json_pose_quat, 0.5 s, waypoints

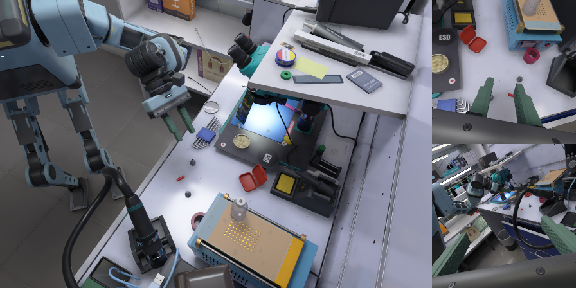R 489 -90 290, -13 97 -19, 97 9 -20, 110. L 434 468 159, 65 26 -71, 40 -91 3, 32. Camera 888 399 766, -54 19 -82, 31 95 1
{"right": {"position": [0.489, -0.090, 0.290], "rotation": [0.520, -0.566, -0.524, -0.367], "gripper": 0.110}, "left": {"position": [0.434, 0.468, 0.159], "rotation": [0.062, -0.904, -0.198, -0.373], "gripper": 0.032}}

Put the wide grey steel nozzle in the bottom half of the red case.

{"right": {"position": [0.489, -0.089, 0.290]}, "left": {"position": [0.424, 0.473, 0.068], "rotation": [0.086, -0.913, -0.266, -0.298]}}
